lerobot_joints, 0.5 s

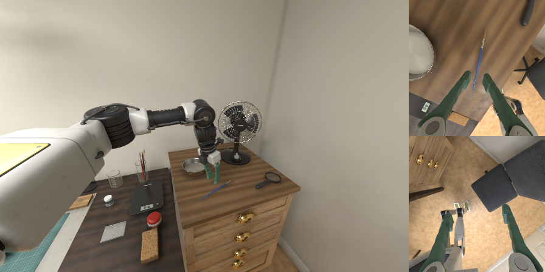R joints 25 137 34 126 -71 48 153, 404 -374 1173, 0 0 -100, 0 -100 0, 124. L joints 133 27 -96 75 -81 7 114, 708 230 976, 15 -11 -98, -41 -91 4, 31. Torso joints 381. Camera 222 41 1407, 83 41 -38, 44 -90 0
{"right_j1.pos": 24.6, "right_j2.pos": 137.5, "right_j3.pos": 34.3, "right_j4.pos": 126.2, "right_j5.pos": -71.3, "right_j6.pos": 48.3, "right_j7.pos": 153.0, "right_grip.pos": 100, "left_j1.pos": 133.0, "left_j2.pos": 27.4, "left_j3.pos": -95.9, "left_j4.pos": 74.8, "left_j5.pos": -81.0, "left_j6.pos": 7.4, "left_j7.pos": 114.4, "left_grip.pos": 25, "t1.pos": 380.6}

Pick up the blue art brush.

{"right_j1.pos": 24.5, "right_j2.pos": 137.4, "right_j3.pos": 34.3, "right_j4.pos": 126.3, "right_j5.pos": -71.2, "right_j6.pos": 48.3, "right_j7.pos": 153.1, "right_grip.pos": 100, "left_j1.pos": 136.1, "left_j2.pos": 15.6, "left_j3.pos": -107.1, "left_j4.pos": 59.3, "left_j5.pos": -78.8, "left_j6.pos": 16.2, "left_j7.pos": 109.0, "left_grip.pos": 23, "t1.pos": 381.3}
